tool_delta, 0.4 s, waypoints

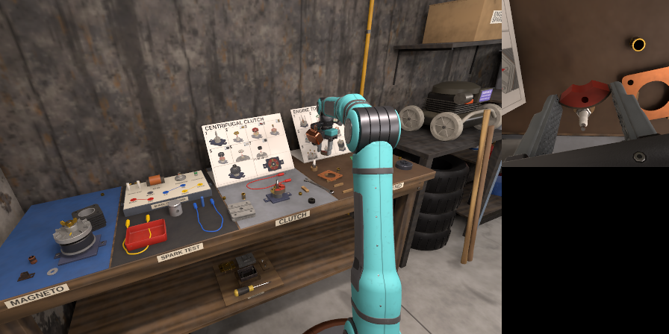R 338 490 1203, 0 100 0, 58 0 -81, 51. Base. Camera 583, -3 42 91, 100 6 0

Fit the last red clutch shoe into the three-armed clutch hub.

R349475467500500546497 B500500500
